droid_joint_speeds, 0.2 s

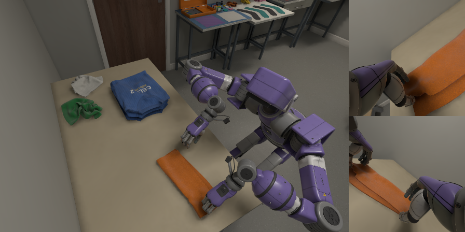R joints 148 49 -94 136 -125 78 -97, 510 -81 902, 25 4 -97, 95 17 26, 41, tips 15 19 124, 21 75 126, 4 75 125, -13 75 122. L joints 116 54 -67 120 53 -87 63, 569 178 843, 5 0 -100, -100 -5 -5, 42, tips 15 -18 124, 21 -75 125, 4 -76 125, -12 -76 122. Torso joints 225. Base. Camera 868 369 1697, -34 -59 -73, -88 48 2

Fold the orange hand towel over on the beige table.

[0.00, 0.00, 0.00, 0.00, 0.00, 0.00, 0.00, 0.57, 0.000, 0.000, 0.000, 0.000, 0.000, 0.000, 0.000, 0.000, 0.000, 0.000, 0.000, 0.000, -0.12, 0.00, -0.04, -0.01, -0.13, 0.09, 0.02, 0.56, 0.000, 0.000, 0.000, 0.000, 0.000, 0.000, 0.000, 0.000, 0.000, 0.000, 0.000, 0.000, 0.000, 0.000, 0.000, 0.00]
